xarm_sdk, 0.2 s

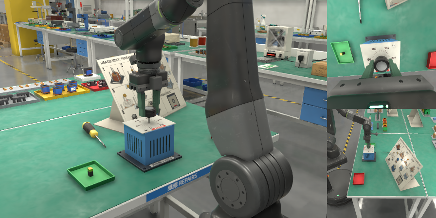R 364 -308 154, 0 0 -100, -58 -81 0, 41. Base. Camera 86 553 469, 25 -91 -32, -96 -26 1
arm.set_servo_cartesian([363.8, -308.0, 154.2, -179.8, -0.2, -35.4])
arm.set_gripper_position(315)
base.move(0.0, 0.0, 0.0)

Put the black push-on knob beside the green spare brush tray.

arm.set_servo_cartesian([371.1, -304.7, 175.7, -179.9, -0.1, -35.4])
arm.set_gripper_position(12)
base.move(-0.2, 0.1, 0.0)
